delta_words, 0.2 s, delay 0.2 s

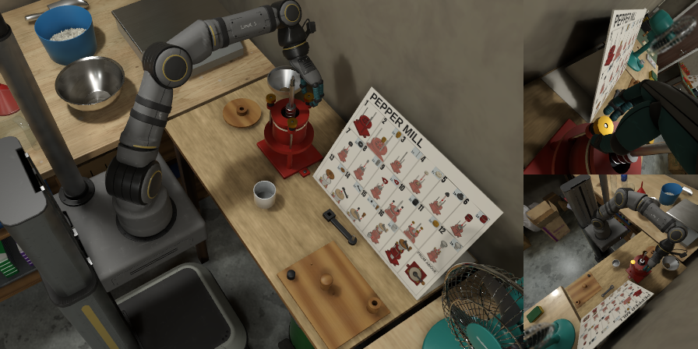R 122 982 951, 0 100 0, 54 0 -84, 31, tips 12 17 104, 17 61 105, 4 61 106. Base. Camera 1183, 0 81 58, 100 0 0

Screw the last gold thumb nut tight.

R left 2 down 1 away 1 ccw 29t500500500i500501500m500500500 B500500500
